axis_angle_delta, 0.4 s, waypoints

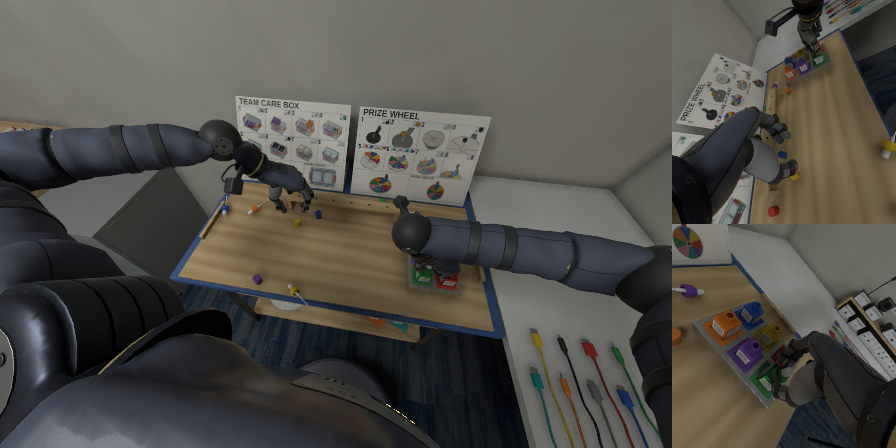R 455 -87 96, 0 0 -100, 53 -85 0, 29, tips 14 25 124, 24 69 125, 6 69 125, -10 40 62, -22 40 56. L 430 280 192, 0 0 -100, -58 82 0, 33, tips 15 -23 124, 24 -71 125, 7 -71 125, -10 -40 66, -21 -39 60. Base. Head 23 53. Camera 119 29 625, 56 24 -79, 39 -92 0

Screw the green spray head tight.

right position: 0.0 0.0 -0.1; rotation: 0.00 0.00 1.00 37.4; gripper: 2.8; thumb: 0.0 0.0 0.0; index: 0.0 0.0 0.0; middle: 0.0 -0.1 0.0; ring: 0.0 0.0 0.3; little: 0.1 0.0 0.3
left position: -0.1 -0.1 0.1; gripper: 3.3; thumb: 0.0 0.0 0.0; middle: 0.0 0.0 0.0; ring: -0.1 0.0 0.0; little: 0.0 0.0 0.0
base: 0.0 0.0 0.0
